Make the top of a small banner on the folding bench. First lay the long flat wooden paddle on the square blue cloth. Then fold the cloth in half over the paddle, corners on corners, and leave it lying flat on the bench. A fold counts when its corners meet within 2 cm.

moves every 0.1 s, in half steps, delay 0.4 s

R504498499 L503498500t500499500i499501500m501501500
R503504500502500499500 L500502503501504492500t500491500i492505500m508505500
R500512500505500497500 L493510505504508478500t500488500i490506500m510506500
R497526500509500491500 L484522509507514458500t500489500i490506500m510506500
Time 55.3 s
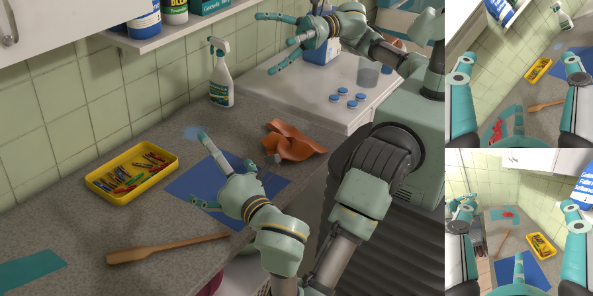C536 R527614517411507455461540583142t500418647i571541647m429541647e604645598 L492646433452507587586525545142t500582647i571459647m429459647e533710384

R494536499511500488500 L477530509510518444500t500492500i490505500m509505500
R492546499514502485500 L472536512510520434500t500494500i490505500m510505500
R489554498516502484500 L470540514509520430500t500495500i490505500m510505500
R488560496519502482500 L472542515505516428500t500495500i490506500m510505500e483482493
R488564496521500481500 L472542515500512427500t500493500i490506500m510506500e480476489
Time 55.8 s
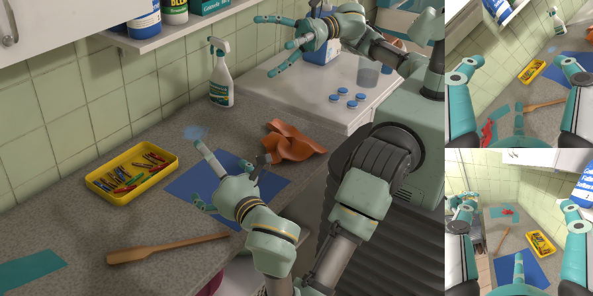C536 R527617517411511455462539584142t500418647i571541647m429541647e604645598 L490648434458511590591511541123t500570647i560465647m440465647e532709383

R488564496519500479500 L470540516492506427500t500492500i490506500m510506500e478470486
R488564496519502479500 L470540516488502428500t500491500i490506500m510506500e476460480
R488564496518502480500 L470542516482496429500t500492500i496503500m504503500e478458476
R488564496521502481500 L470544516478490430500t500492500i496503500m504503500e475458478
R488564496521500481500 L470542516474482432500t500492500i498501500
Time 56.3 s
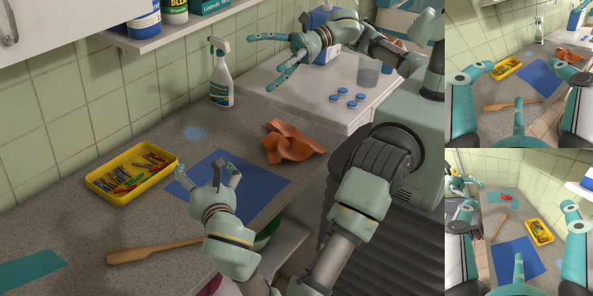C536 R524630516413527458468532589142t500418647i571541647m429541647e603643598 L484658437479524595588462529095t500560647i545474647m454473647e530706381

R488564496521500481500 L470542516472476436500t500499500m501501500
R488566496519502479500 L471540518470470440500t500492498i487507497m513507497
R488564496518502480500 L471540518470464443500t500496500i499500500m501500500
R488562496518502480500 L473540517470458448500t500491499i492505498m509505498
R488562496519500482500 L473538517469452453500t500499501i506497501m495497501e473470504
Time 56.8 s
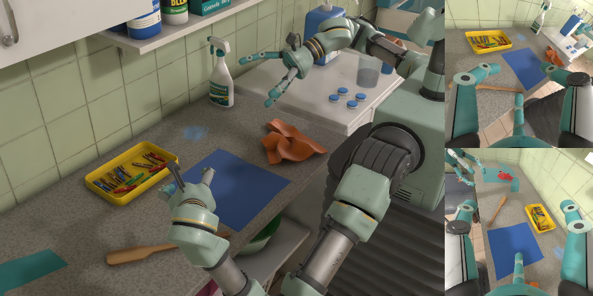C536 R520644516418545464472523593142t500418647i571541647m429541647e600640596 L477668440491544589556428541075t500548647i538478647m462478647e525698377

R488562496521502481500 L475538517470448458500
R488562496519502482500 L475536517470444460500
R488560496519502482500 L477538516472442464500t500501500
R489560495517500483500 L477536516474438467500
R488558496519500482500 L477536516476436473500e474486518
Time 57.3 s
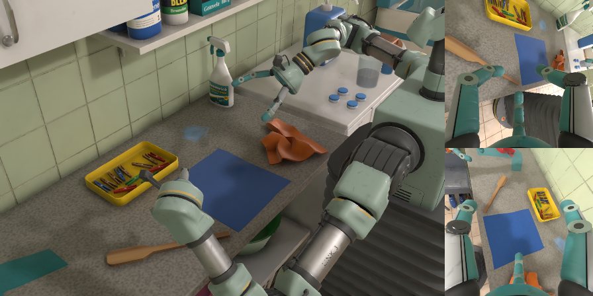C536 R517659515426561472476514596142t500418647i571541647m429541647e594637592 L471678443490566575510426567062t500541646i533481646m467481646e520689375

R488560496518502480500 L478534518478432476500e472488522
R488558496518502480500 L478534518482432481500e475476513
R488560496517502483500 L478534518483430483500e476456500
R488560494517500483500 L480534517484428487500e475444496
R488560494517500483500 L480534517486428490500e471442504
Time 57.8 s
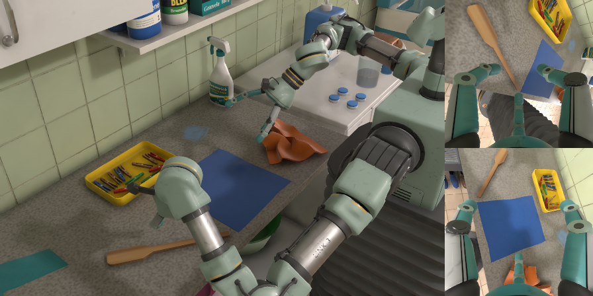C536 R514673514435574482478504597142t500418647i571541647m429541647e587635587 L465687446481582553462444573069t500543647i537479647m463479647e515684376

R488560496519502482500 L480534517488426494500e468448513
R488558496519502482500 L480532517492426496500e466458524
R488558496519502482500 L480534517492426499500e462470537
R488558496517502483500 L482534515493426500500e462480544
R488554496516500484500 L482534515494428502500e461482549
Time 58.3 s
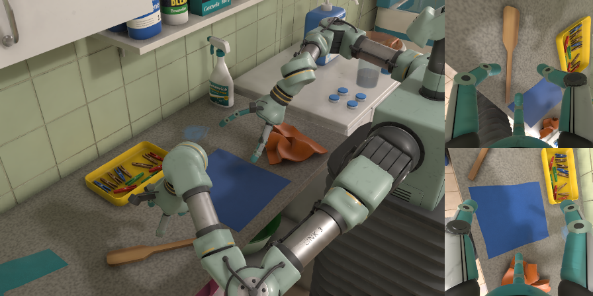C536 R511686514445583492478495598142t500418647i571541647m429541647e579635580 L459695449469591529424458549069t500543647i537479647m463479647e509675378

R490546497512500486500 L483530514495434503500e463470545
R493538497511500488500 L485526513496440505500e464458543
R496530498510502490500 L485522510496446505500e467454540
R498524497508500494500 L490518507496454505500e472462537
R499512498505500497500 L495512503e482480527
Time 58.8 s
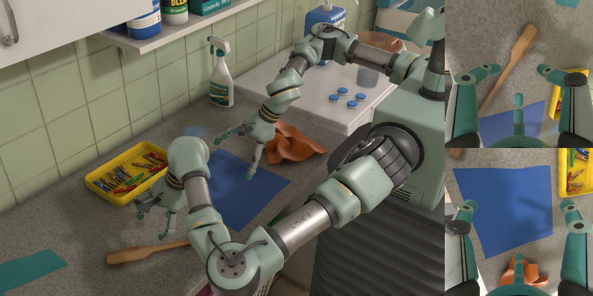C536 R508699513456590504478485596142t500418647i571541647m429541647e571636570 L454703451461592505408461505069t500543647i537479647m463479647e502668384

L500504503498486501500e490492517
hold
hold
hold
R503498500
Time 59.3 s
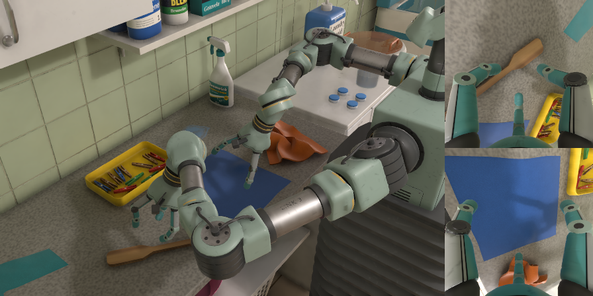C536 R507705513462592510477481595142t500418647i571541647m429541647e567637565 L451708453459591489413458476069t500543647i537479647m463479647e495660392

R503498500
L504496499
R506496501 L506494501
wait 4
R503520500 L503516500e500504500
R503542500 L502538499e502508499
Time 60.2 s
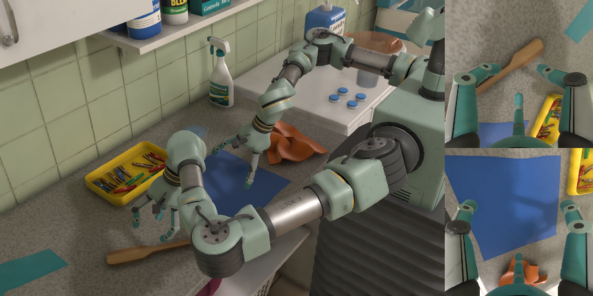C536 R507705513462592510477481595142t500418647i571541647m429541647e567637565 L451707453459591488413458476069t500543647i537479647m463479647e495659392

R502568499 L500562497e503516500
R502576499 L500570497
R502570499 L502564499
R503556500 L502550499501500502500
R504542499 L503536500
R504532499 L503526500
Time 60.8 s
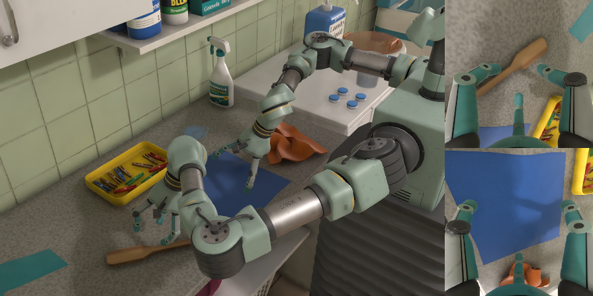C536 R507711513462592510477481595142t500418647i571541647m429541647e567641565 L451713453459591488413458476069t500543647i537479647m463479647e495660392

R504520499 L504516499
L503506500
hold
hold
R508504497 Lt500496500i496502500m504502500
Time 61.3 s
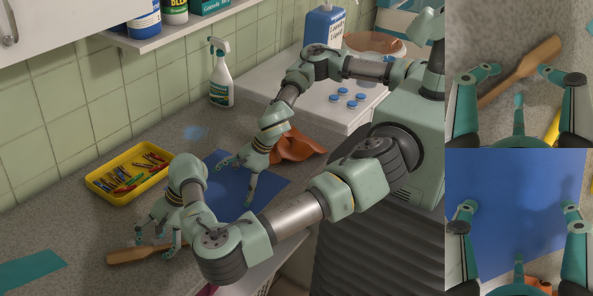C536 R507723513462592510477481595142t500418647i571541647m429541647e566650564 L451724453459591489413458475069t500543647i537479647m463479647e496665392

R513504491 L506498501t500488500i490506500m510506500
R518502487 Lt500488500i490506500m510506500
R521502485m499498500 Lt500488500i489506500m510506500
R521502485 L506498501t500487500i489506500m511506500
R520502483501502502500t500499500m499497500 L507498500t500487500i492504500m505503500
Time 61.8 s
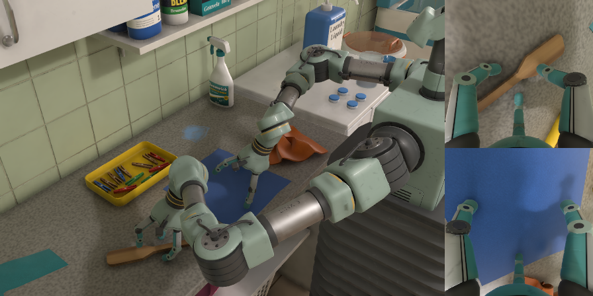C536 R507724513462592510477481595142t500418647i571541647m429542647e566650564 L451725453459591489413457475066t500541647i536479647m465479647e496665392

R520502483 Lt500499499i497501499m503501499
R520502483 L506498501t500499498i491503496m509503496
R521502485m499497501 L506500501t500495495i484507492m517507492
R521502485502500499500t500498499m499497501 L507498503t500489494i480510490m521510490
R521502485 L507498503t500492496i482508492m519508492
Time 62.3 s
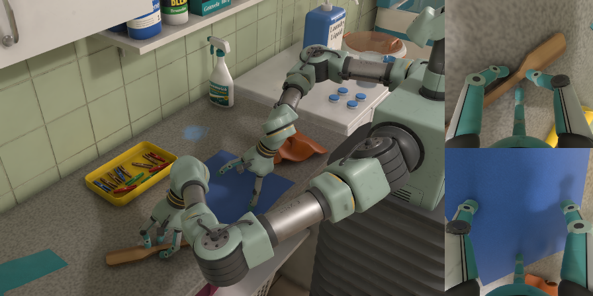C536 R510724510462592510478481596142t500419647i571541647m429542646e566650563 L451725453459591489413457475037t500521647i526487648m473487648e496665392

R520502486m499496500 L506500501t500495499i481506493m519506493
R518502485 Lt500497500i480504493m520505493
R518502485 L506498501i480504492m520504492
R515502490 L506498501
R511500495t500501500
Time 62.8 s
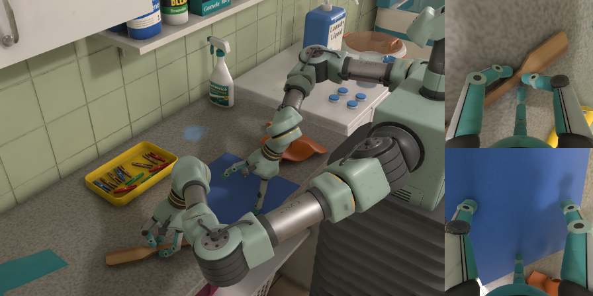C536 R513724506462592510478480596142t500417646i571541647m429542647e565649561 L452726453459591489413458475027t500514641i524493645m476493645e496666392

R507484500t500501500
R504468499 L503494500
R503448500m500499501 L503476500
R503438500m501502500 L503452500
R503438500 L503426500
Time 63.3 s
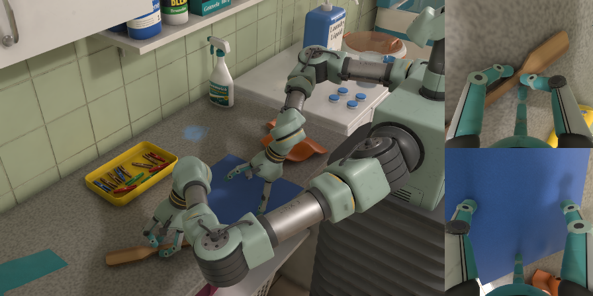C536 R516724504463592510478480596142t500418646i571541647m429540646e564649560 L453726453459591489413458475024t500511641i524495645m476495645e496666392

R504446499 L504414499
R504464499 L504416499
L503428500
L503452500
hold
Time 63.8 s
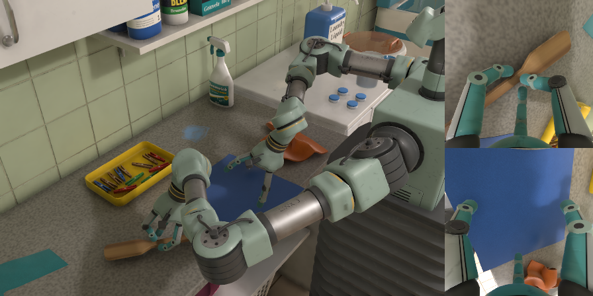C536 R516714504462592510478480596142t500418646i571541647m429540647e564642561 L453719453459591489413457475024t500511641i524495645m476495645e496663392

L503490500
hold
hold
hold
hold
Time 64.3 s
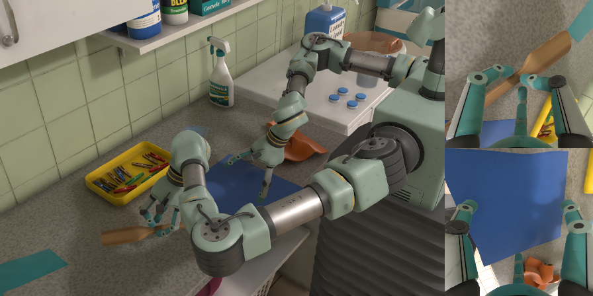C536 R516711504462592510478480596142t500418646i571541647m429541646e565639561 L453708453459591489413458475024t500511641i524495645m476495645e495658392

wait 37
R508498501496504501500t500507500i495497500m506497500e504516509 L512494511500514500500
R514498502493508500500t500513500i490494500m511494500 L521494522500528500500
R522500504488512501500t500512500i490494500m510494500 L530492535500544500500
R527500503486514500500t500509500i491495500m510495500 L537490542500552500500
R532504504483518500500t500506500i497498500m504498500 L541490547500560500500
R535504505480520499500i497498500m504498500 L542490549500562500500
R537504503479520498500t500496500 L540490550500562500500
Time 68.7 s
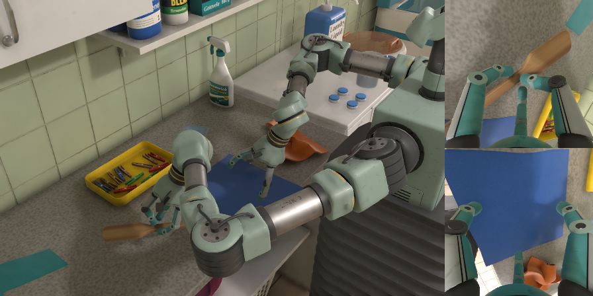C536 R517711504463592509480483597130t500428647i564537647m437536647e565641562 L454707455458591493411458483024t500511641i524495645m476495645e495658392

R537504503477520499500t500500501i490494501m510494501 L540490550500562500500
R537504503477520499500t500501500i500501500m501500500 L540490550500562500500
R538504505478520501500t500508501i492496501m508495501 L540490550500562500500
R538502505480520499500t500502499i503502499m496502499 L540490550500562500500
R538504505480520499500 L540490550500562500500
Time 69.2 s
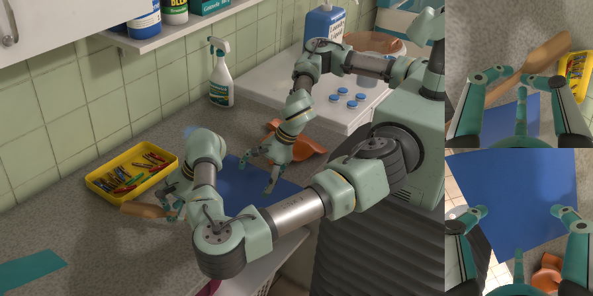C536 R523712505464593502493496600116t500433647i557533647m444532647e569646568 L462706466459591510412458522024t500511641i524495645m476495645e496658390

R537504503477520499500 L541492552500562500500
R537504503477520499500t500499500 L541492552502562499500
R538504505477520499500 L541494554502562499500
R537504503480520499500 L541494554502562499500
R538504502480520499500 L542494556501560502500
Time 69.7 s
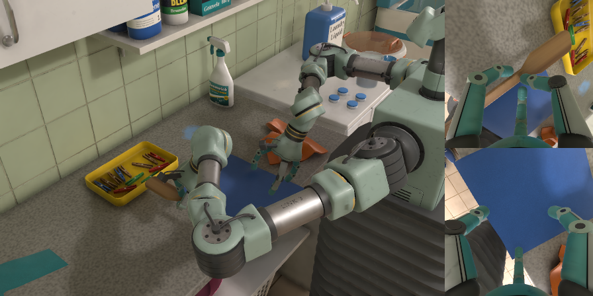C536 R530713505464593492508511599110t500436646i554532647m446531647e575653575 L470705477468591527431458559024t500511641i524495645m476495645e495658391

R537504503480520499500 L543496558501562502500
R534502503480520499500 L543498558500562500500
R532504504482516498500 L544498559500562500500
R525502504486514500500 L544498559500562500500
R518502502490510500500 L545500561500562500500
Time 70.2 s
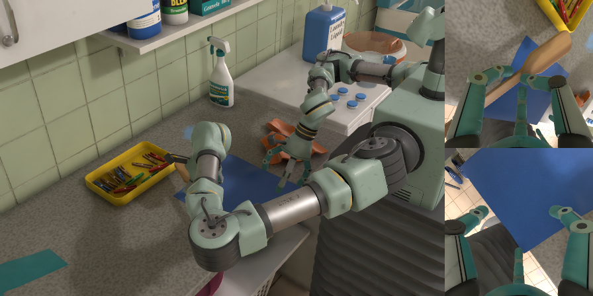C536 R538715506463591483523527594112t500436647i556532647m445532646e582661581 L479704489483591539463458583024t500511641i524495645m476495645e494659396

R513500501 L547502563500562500500
R509498499497502500500 L547502563500560500500
L547502563500560500500
R503498500 L548502564500562500500
L548508564500562500500
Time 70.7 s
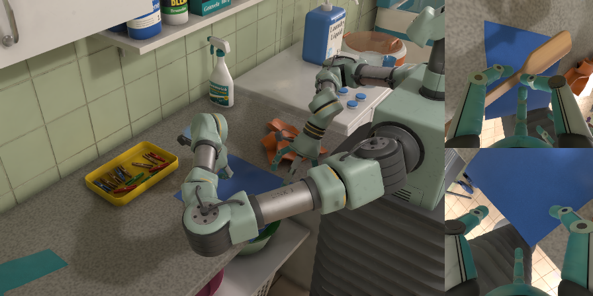C536 R543715507461589477533537587112t500436647i556532647m445532646e589668585 L488705501502591542503458591024t500511641i524495645m476495645e490661406

L545520561500558500500
L536542548500546500500
L526564533500532500500
L516578516
L509580506
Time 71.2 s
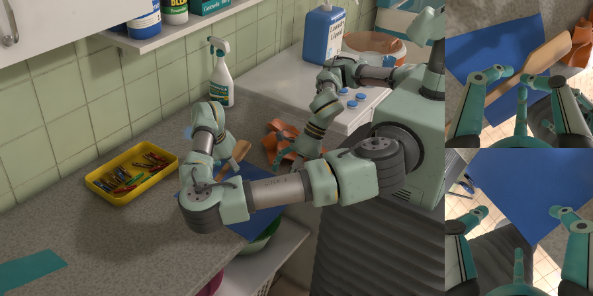C536 R543715507461589477533537587112t500436647i556532647m445532646e589669586 L498706515520591536543458580024t500511641i524495645m476495645e487662422

L504566499503502500500
L503548500
L503526500
hold
hold
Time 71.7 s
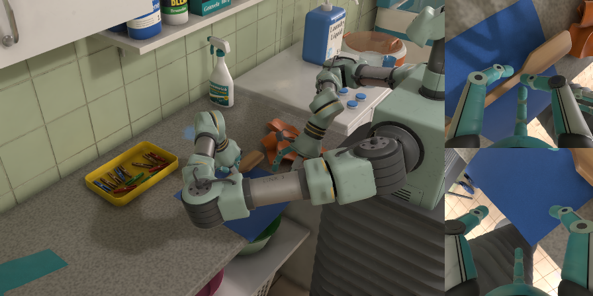C536 R543716507461589477533537587112t500436647i556532647m445532646e589669586 L502720520527591532556458571024t500511641i524495645m476495645e487668431

hold
L502498499
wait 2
L504496502t500503501i484505494m515505494
L507492503t500519506i500496500m500496500
L509488506t500541507i522483503m478483503
L510486507t500547504i533476501m467476501
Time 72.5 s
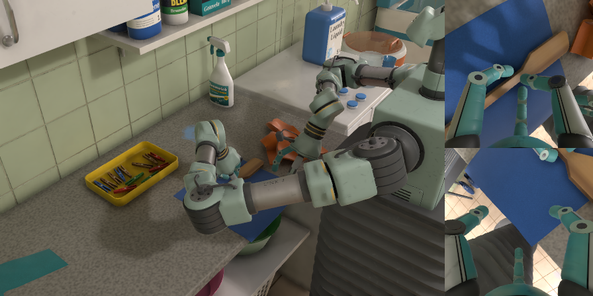C536 R543716507461589477533537587112t500436647i556532647m445532646e589669586 L502726520527591533557457570024t500511641i524495645m476495645e488671430

L509488506t500536500i531475500m469476500
L506490505i517484498m483485498
L505492504i506492499
L505492504
L505494504
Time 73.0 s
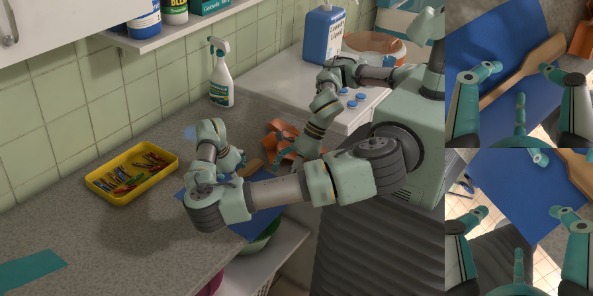C536 R543716507461589477533537587112t500436647i556532647m445532646e589669586 L503724521527591533557457570086t500553648i545479648m455479648e488671431

L507494503
L507494503
L507490503
L504466502
L505442497
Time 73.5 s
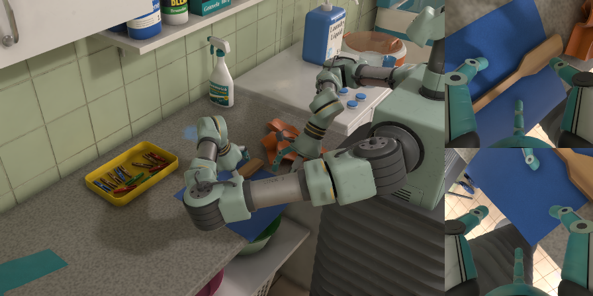C536 R543716507461589477533537587112t500436647i556532647m445532646e589669586 L503723522527591533557457570113t500564647i556467647m445468646e488671432

L511430468502504503500
L521436436504508509500
L532458399509512513500
L537476379512514516500
L540496366512516516500
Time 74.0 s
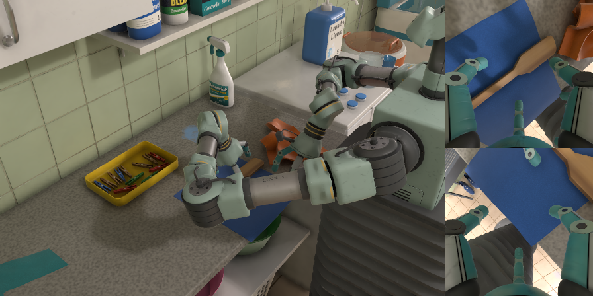C536 R543716507461589477533537587112t500436647i556532647m445532646e589669586 L504718522527591533557457570113t500564647i556467647m445468646e488668433

L542506365512516516500
L542514365512518516500
L541518371512516516500
L535518387510514515500
L530516410508512511500
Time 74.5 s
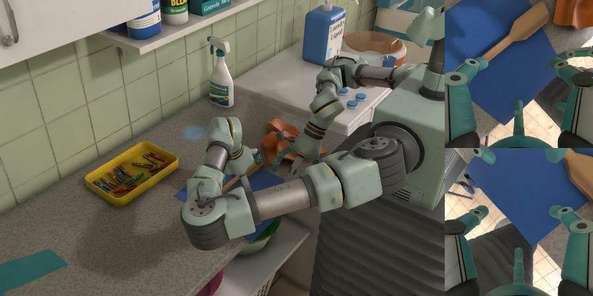C536 R543715506461589477533537587112t500436647i556532647m445532646e589669586 L510711500520591537567459562113t500564647i556467647m445468646e489663412

L520510445
hold
hold
hold
hold
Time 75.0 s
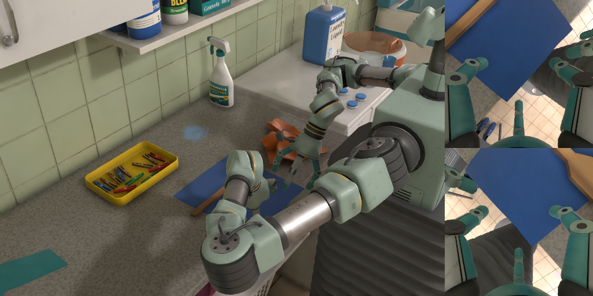C536 R543715506461589477533537587112t500436647i556532647m445532646e590669586 L517715476515589543577463551113t500564647i556467647m444468646e500658383

R504516499 L505516497
R504536499 L509536491
R504552499 L509552491
R503554500 L505554497
R496544505 L498544504
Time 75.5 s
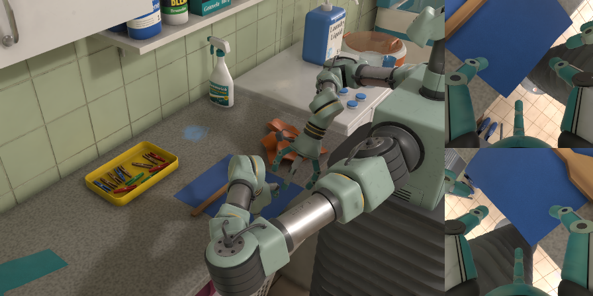C536 R543716507461589477533537587112t500436647i556532647m445532646e590669586 L517716474515589543578463551113t500564647i556467647m444468646e502657380

R493534510 L491532509501498502500
R485518513 L486516515
R484506516 L483506517
R483492514 L484492516
R485482513 L486484512
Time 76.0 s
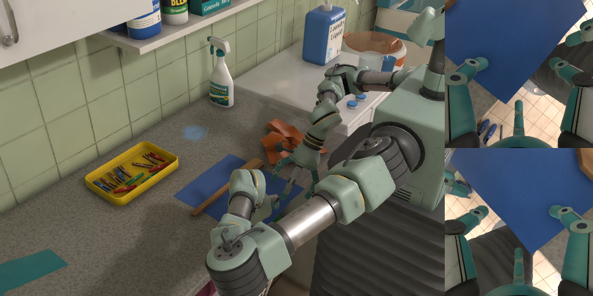C536 R543726507461589477533537587112t500436647i556532647m445532646e592676585 L518726474515589543578463550113t500564647i556467647m444468646e503660380

R490476510 L490476510
R495472506500498500500 L495472506
R498472504 L498470504
R500472503 L500472503
L501480502
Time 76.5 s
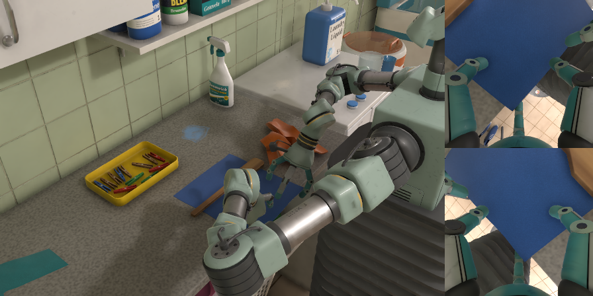C536 R539726510461589477533537587112t500436647i556532647m445532646e593676586 L514726477514589543578463551113t500564647i556467647m444468646e502662382

hold
hold
hold
R506496501t500506500i497498500m504498500 L503498498t500494500i496502500m505503500
R508496501500502500500i496497500m505497500 L504500495498502501500t500493500i496503500
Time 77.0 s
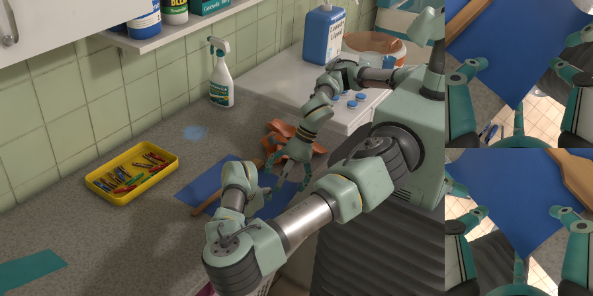C536 R538721511461589476532537587112t500436647i556532647m445532646e592672587 L513721477514589543578463551113t500564647i556467647m444468646e501660382

R511498502 Li496503500m505503500
R510500500i496497500m505497500 L503500493t500498500i496503500m505503500
R510502500i496498500m505497500 L503500493i495503500m505503500
R508502501t500501500i496498500m505497500 L504500492m505503500
R511500502t500502500i495498500m505497500 L504502492t500498500i495503500m505503500
R511500502t500503500i496498500m505497500 L504500492t500497500i495503500m505503500
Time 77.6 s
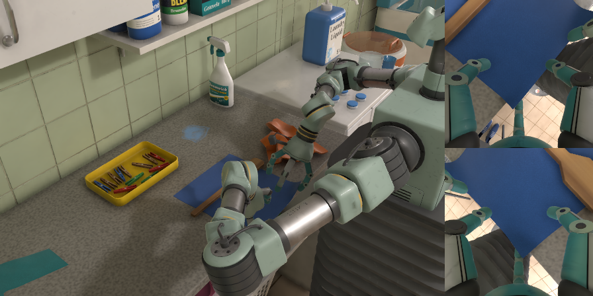C536 R539721511461589477533537587103t500441647i552530647m449529646e593672587 L513722477514589543578463551102t500558647i552470646m449471646e501660382

R510500500t500504500i496497500m505497500 L503500493t500496500i495503500m505503500
R510502500t500504500i496497500m505498500 L503500493t500496500i495502500m505503500
R510502500t500504500i496497500m504498500 L504500495t500496500i495502500m504503500
R510502500t500504500i495498500m504498500 L504502492t500496500i495502500m504503500
R510500500t500505500i495498500m504497500 L504500492t500495500i496503500m504502500
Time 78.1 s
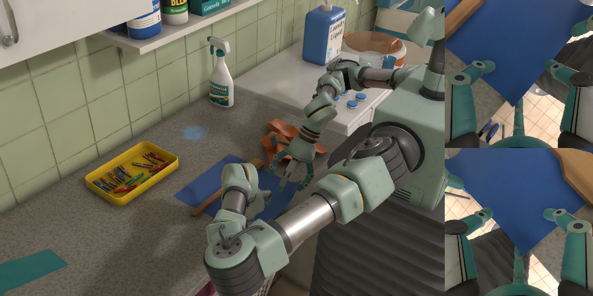C536 R540722511461589477533537587091t500444647i546527647m456525646e594672588 L513722475514589543578463550090t500556647i545474646m456475646e502660381

R510500500t500505500i496498500m504497500 L504500492t500495500i496503500m504502500
R510500500t500505500i496497500m504497500 L504500495t500495500i496503500m504502500
R510500500t500505500i496497500m504498500 L504500495t500495500i496502500m504502500
R510500500t500505500i496497500m504498500 L503500493t500495500i496502500m504502500
R510500500t500505500i496498500m504498500 L504500492t500495500i496502500m504502500
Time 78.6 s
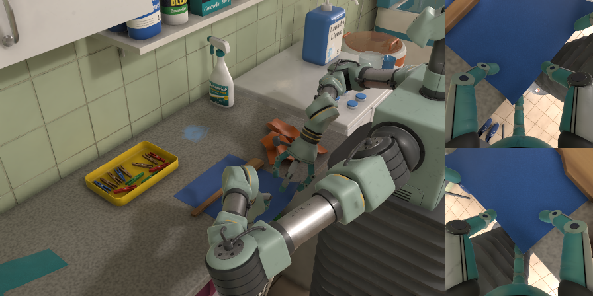C536 R542723511461589477533537587078t500450647i540523647m462522646e594673588 L513723473514589542578463551076t500550647i539477646m462478646e503659379

R510502500t500505500i496498500m504498500 L504500492t500495500i496503500m504502500
R510502500t500505500i495498500m504498500 L504500492t500495500i496503500m504502500
R510500503t500505500i495498500m504498500 L503500493t500495500i496503500m504502500
R510500503t500505500i496497500m504498500 L503500493t500495500i496502500m504502500
R510500503t500505500i496497500m504498500 L504502495t500495500i496502500m503502500
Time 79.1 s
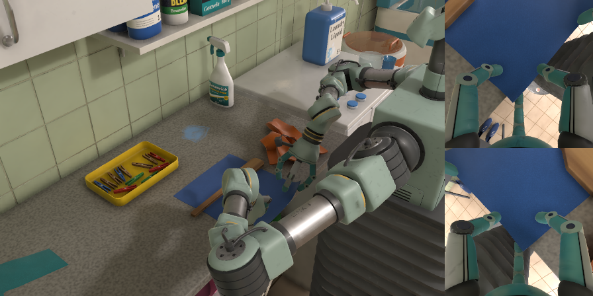C536 R543723511461589477533537587064t500458647i535520647m467519646e595674588 L514723472514589542578463551063t500542647i534480647m467481646e504659378

R510500500t500505500i496497500m504498500 L504502492t500495500i496502500m504502500
R510500500t500505500i495498500m504498500 Lt500495500i496502500m503502500
R510500500t500505500i495498500m504498500 L504500492t500495500i496502500m503502500
R510502500t500505500i496498500m504498500 L503500493t500495500i496502500m503502500
R510502500t500505500i496497500m504498500 L504500492t500495500i496502500m503502500
